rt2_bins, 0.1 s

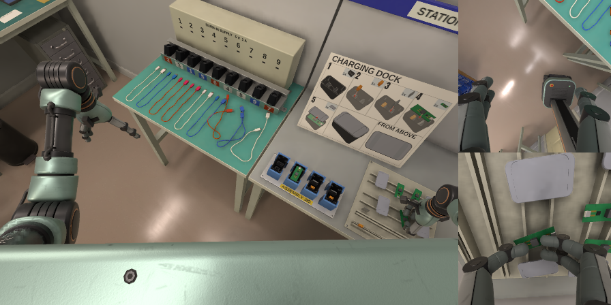R 277 -637 823, -2 -10 -99, 85 -53 3, 16, tips 0 -17 130, 12 16 131, -12 16 131. L 506 359 1050, 0 0 -100, 0 -100 0, 126, tips 0 75 145, 12 -74 147, -12 -74 147. Base. Camera 118 -2 1645, 47 -1 -88, -1 -100 0

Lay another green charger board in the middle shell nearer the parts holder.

0 128 128 128 128 128 128 223 128 128 128 128 128 128 128 128 128 128 128 128 128 128 128 0 128 128 128 128 128 128 128 128 128 128 128 128
